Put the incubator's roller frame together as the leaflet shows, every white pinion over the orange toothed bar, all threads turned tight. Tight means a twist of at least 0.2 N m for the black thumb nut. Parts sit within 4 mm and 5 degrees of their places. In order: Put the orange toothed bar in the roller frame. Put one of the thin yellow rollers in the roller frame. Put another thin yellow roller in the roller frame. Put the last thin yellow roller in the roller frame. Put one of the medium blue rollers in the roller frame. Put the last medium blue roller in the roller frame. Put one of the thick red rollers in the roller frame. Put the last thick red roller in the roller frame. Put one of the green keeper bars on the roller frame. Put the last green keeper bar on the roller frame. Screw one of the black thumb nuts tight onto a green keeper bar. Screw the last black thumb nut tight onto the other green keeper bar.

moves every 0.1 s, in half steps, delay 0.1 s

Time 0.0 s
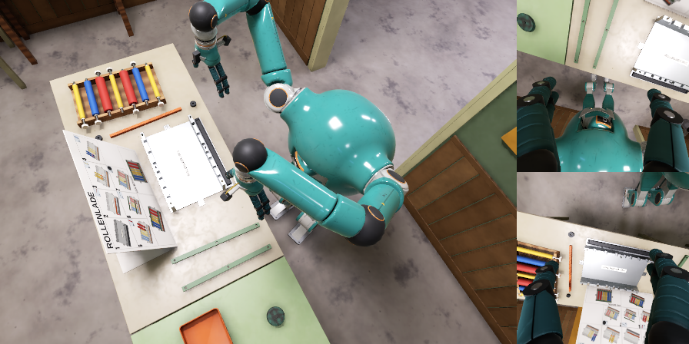C566 R475712426499600499566500425126t500425646i512574647m488574647e512685484 L507711324500600501434500575126t500575645i512426647m488426647e571675294

hold
R502494501e511488500 L502494501e497502497
R502480501499500502500e527464498 L501478503499500502500e492500494
R503462503e536440498 L503458503e491488496
R503448503497500501500e536428496 L503444503499500502500e492476503
R504442502497500501500e532428496 L503442503e494468508
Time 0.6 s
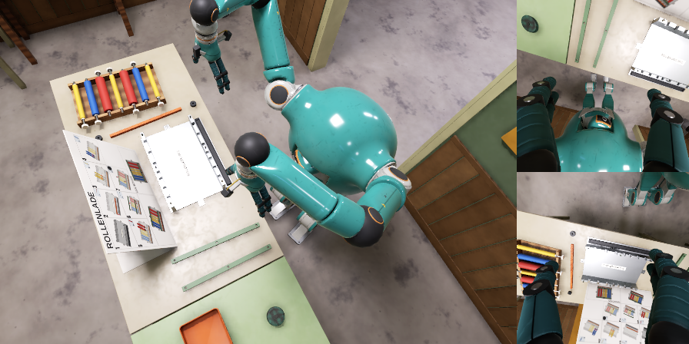C566 R476706427498600499566500425126t500425646i512574647m488574647e516678484 L507704324499600500434500575126t500575645i512426647m488426647e569674293

R504448502e522434499 L502450501498500499500e498468510
R501454503e517438501 L502454501e502464512
R500460500e513440501 L501460503e504466512
R500462500e511440500 L500460500e505468515
R497468497e509440499 L496468498e504472517
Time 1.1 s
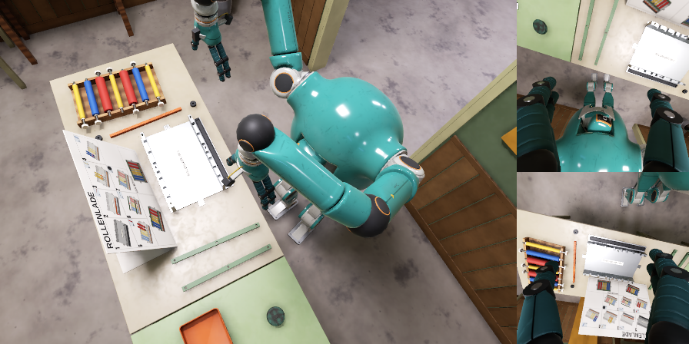C566 R477693427498600498566500425126t500425646i512574647m488574647e522660483 L508690325499600499434500575126t500575645i512426647m488426647e569664297

R495480496501500498500e503440497 L493484495503500499500e505480515
R492498494503500497500e499460493 L492506492503500497500
Re499484493 L494512493
R497506497
hold
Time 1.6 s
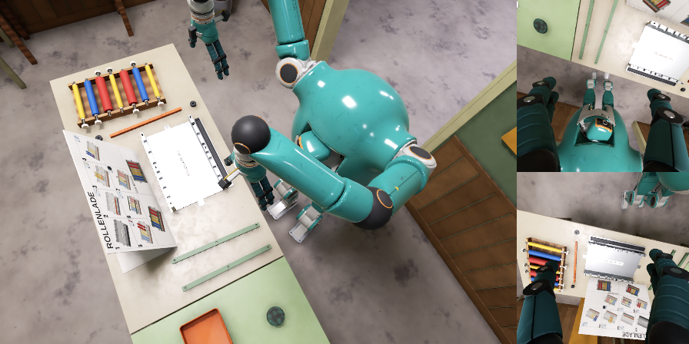C566 R475690426500600500566500425126t500425646i512574647m488574647e523648482 L507689324501600501434500575126t500575645i512426647m488426647e569661299

hold
hold
B499498501
B497493504
B494488507
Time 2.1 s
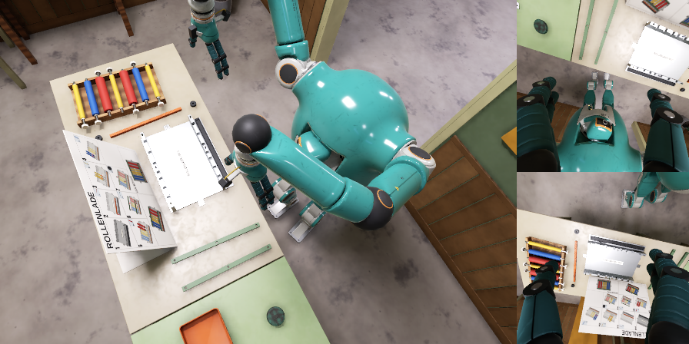C566 R475690426499600500567500425126t500425646i512574647m488574647e523648482 L507688324501600501434500575126t500575645i512426647m488426647e569661300

B492483510
B490479513
B488475515
B486472517
B485469519
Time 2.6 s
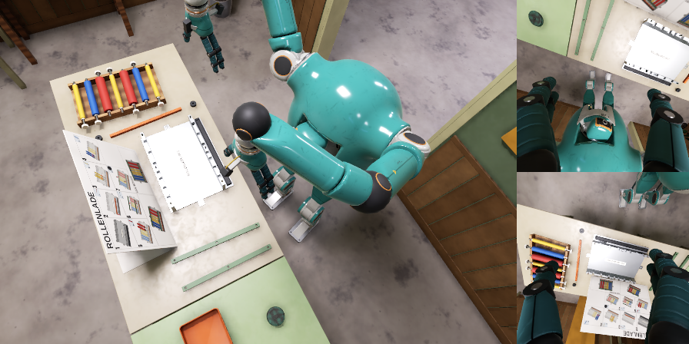C566 R471690432499600500570500428126t500425646i512574647m488574647e516648489 L507688332500600501430500572126t500575645i512426647m488426647e570661309

B484466520
B483463521
B482462522
B482462523
B482462523
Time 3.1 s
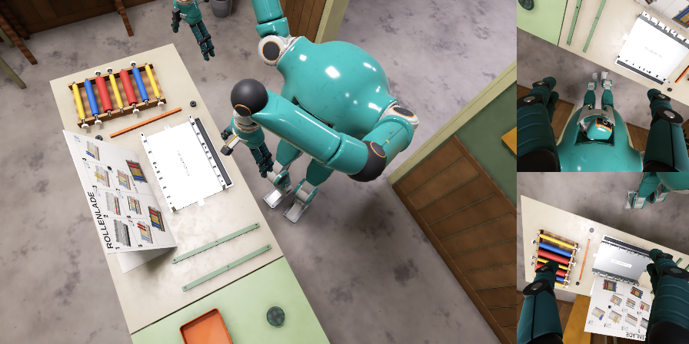C566 R462690443499600500575500434126t500425646i512574647m488574647e503648503 L506688346500600501425500566126t500575645i512426647m488426647e571661327

B482462523
B483464522
B484466520
B485468519
B486472517
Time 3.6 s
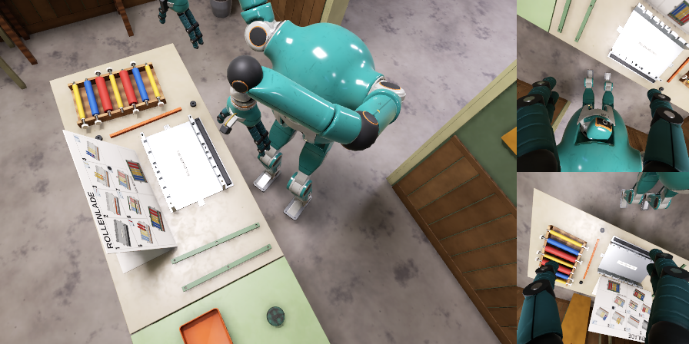C566 R452690453499600500580500440126t500425646i512574647m488574647e488648516 L503688360500600501420500560126t500575645i512426647m488426647e570661347

B488476515
B490479512
B492483510
B494488507
B497493504
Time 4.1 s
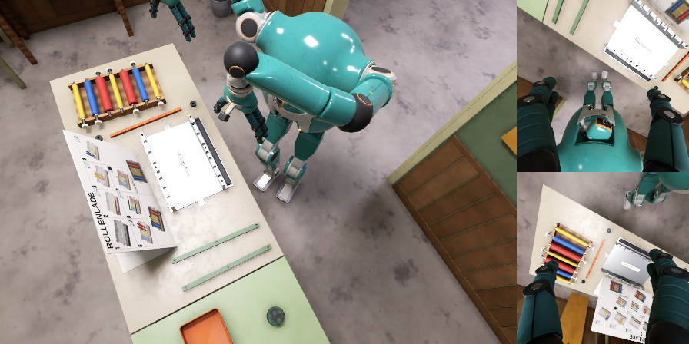C566 R445690459500600499583500444126t500425646i512574647m488574647e478648524 L502688368500600501417500556126t500575645i512426647m488426647e568661359

hold
hold
hold
hold
hold
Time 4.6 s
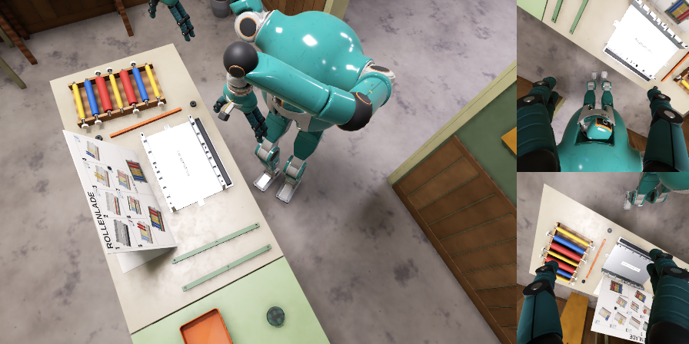C566 R445690459499600500583500445126t500425646i512574647m488574647e476648525 L502688368500600501417500555126t500575645i512426647m488426647e568661361

R496506498t500506500i500494500m500494500e491506501
R495510496t500512500i500488500m500488500e482510501
Rt500511500i500489500m500489500e487508501
Rt500509499i500490499m500490499
R500500500t500507500i500489500m500489500
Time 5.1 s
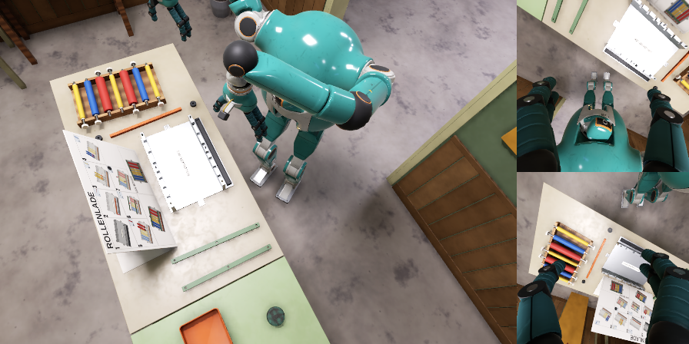C566 R444691458499600500583500445108t500437646i512562647m488562647e474649525 L501688368500600501417500555126t500575645i512426647m488426647e568660361

Rt500506500i500489500m500489500
Rt500506500i500488500m500488500
Rt500507500i500489500m500489500
Rt500507500i500489500m500489500
R495504502498502499500t500508500i500488500m500488500
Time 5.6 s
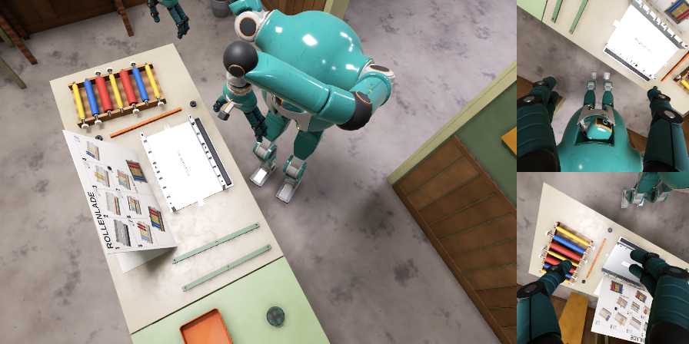C566 R444691458499600499583500445081t500447646i512545647m488545647e474649525 L501688368500600501417500555126t500575645i512426647m488426647e568660361

R486508503496506498500t500509500i500488500m500488500
R476514505494510498500t500509500i500488500m500488500e485518511
R469520507493512497500t500509500i500488500m500488500e477526514
R460528507491516496500t500509500i500488500m500488500e472532516
R454536507492520494500t500512500i500488500m500488500e468536515
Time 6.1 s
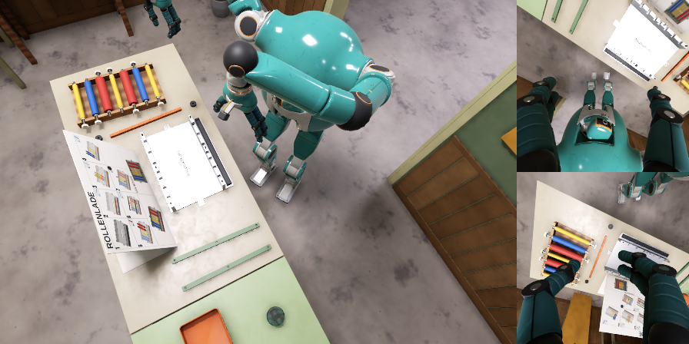C566 R439695459501600495579495438051t500460646i512528647m488528647e471653527 L501688368500600501417500555126t500575645i512426647m488426647e568661361

R450546505490520494500t500512500i500494500m500494500e462542512
R446556499490520492500t500512500i500495500m500495500e459548509
R447562493493522491500t500513500e455550503
R450572485495522491500t500507498i500493498m500493498e451552497
R455576479497520492500t500503500i500499500m500499500e449552492
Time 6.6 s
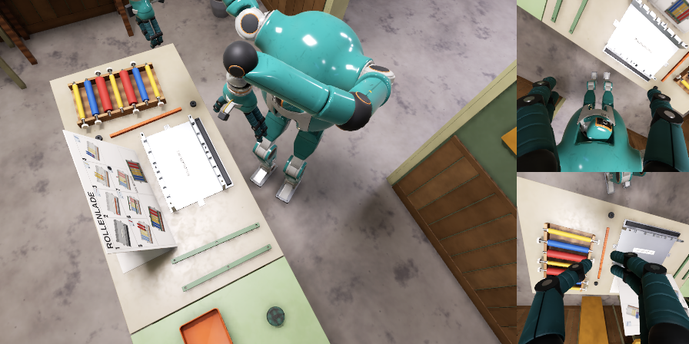C566 R425709459508599486564484425023t500478646i512518647m488518647e461665530 L501688368500600501417500555126t500575645i512426647m488426647e568661360

R459582470499518493500t500502500i500501500m500501500e449550481
R463584463502516494500e451548473
R470584457506514496500e451544462
R476576453507510499500e457534458
R483574452508508501500
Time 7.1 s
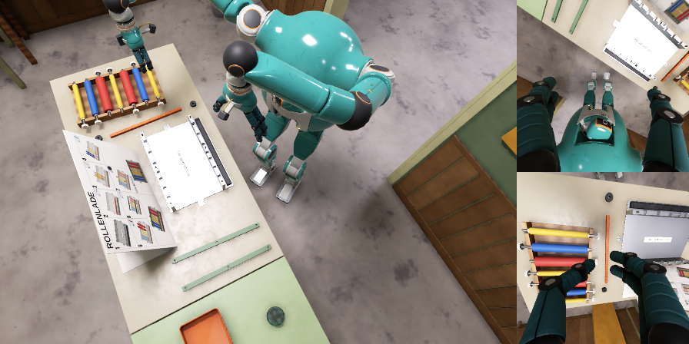C566 R415731450511598486551482416020t500480646i512518647m488518647e447678524 L501688368500600501417500556126t500575645i512426647m488426647e568660361

R488568452509506504500
R490560452509504504500e471516449
R490552457508504506500e475508451
R490542457509502510500e480502450
R493538465511502511500e485500457
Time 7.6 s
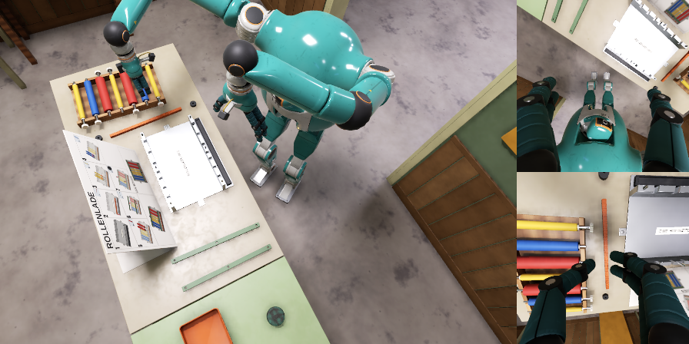C566 R412747437508600494548491413020t500481646i512518647m488518647e438684511 L502688368500600500417500556126t500575645i512426647m488426647e568660361

R496528474507502509500e489498463
R496520479506500507500e492500473
R497512486504500506500e496498479
R497506492502500505500
R500504496
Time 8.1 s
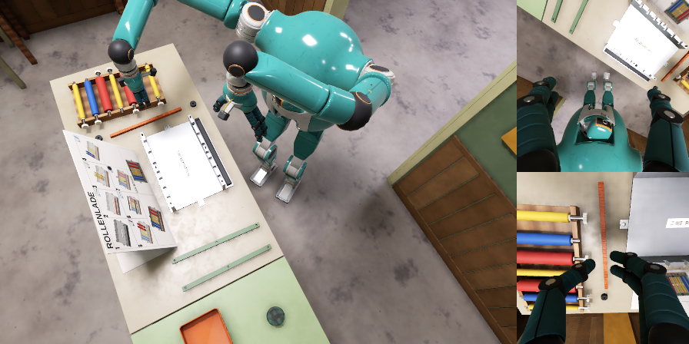C566 R410753431500600500547500412020t500481646i512518647m488518647e435684502 L501688368500600501417500556126t500575645i512426647m488426647e568661361

L500500500
R500500500
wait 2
R500514500
R500534500
R500554500
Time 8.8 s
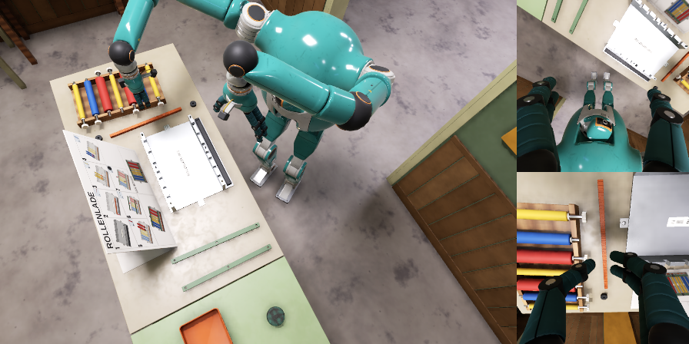C566 R410754431500600500547500412020t500481646i512518647m488518647e435684501 L502688368500600501417500555126t500575645i512426647m488426647e568661361

R500568500501500498500
R500570500
R500564500
R500552500
R499542502
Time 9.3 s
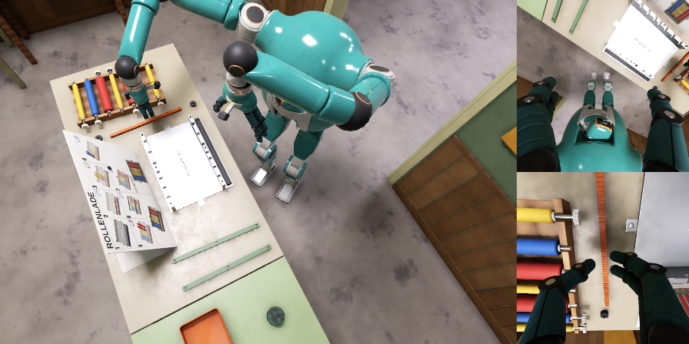C566 R410771431501600500547500412020t500481646i512518647m488518647e433688498 L501688368500600501417500555126t500575645i512426647m488426647e568661361

R499526502
R500510500
hold
hold
R497514497499498502500
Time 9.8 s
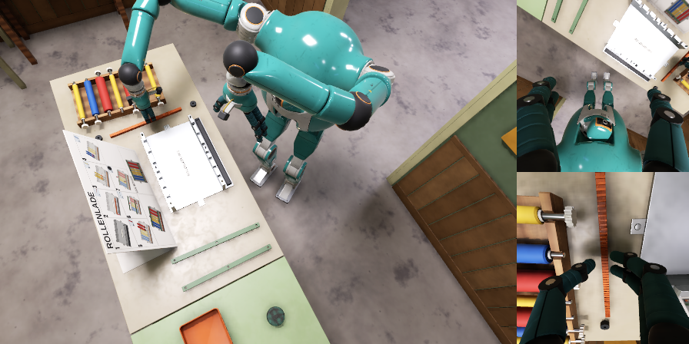C566 R410777431501600500547500412020t500481646i512518647m488518647e432690497 L501688368500600501417500555126t500575645i512426647m488426647e568661361

R496528494
R496530494
R497524497
R500514500
hold
